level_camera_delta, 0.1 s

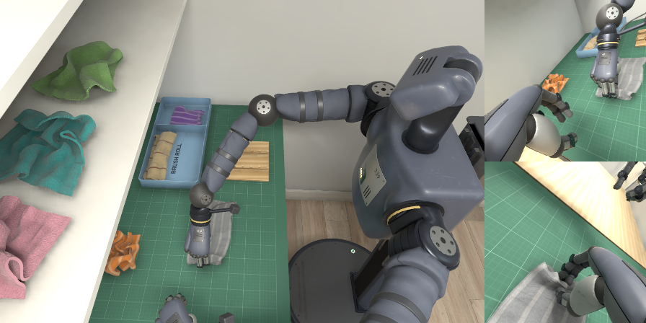R -115 1045 459, 0 100 4, -11 4 -99, 12, tips 16 37 122, 24 66 125, 7 63 124, -10 43 56, -22 42 51. L -141 918 254, 6 95 32, 66 21 -72, 23, tips 15 -27 124, 24 -66 125, 6 -66 125, -10 -40 66, -22 -39 60. Base. Camera 1840, 0 78 63, 100 0 0

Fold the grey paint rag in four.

R501504505501500500488t500502500i499494499m499497500r500500500l500500500 L500500500500500500499t500500500i500500500r500500500l500500500 B500500500
